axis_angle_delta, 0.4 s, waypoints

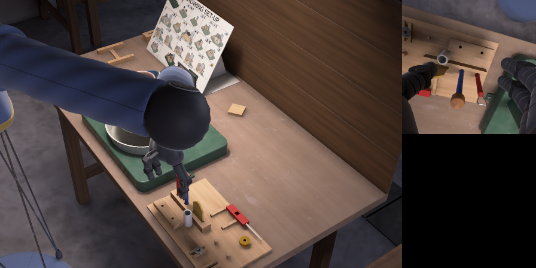R 491 -394 914, 0 1 -100, -22 98 1, 95, tips 0 -59 177, 15 58 178, -15 58 178. Base. Camera -59 -1430 2106, 41 64 -65, 84 -54 0

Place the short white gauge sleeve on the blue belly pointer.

position: 2.8 -5.9 -5.7; rotation: -0.14 -0.07 0.99 3.5; gripper: 9.6; thumb: 0.0 -0.1 0.0; index: 0.0 0.0 0.0; middle: 0.0 0.0 0.0
base: 0.0 0.0 0.0
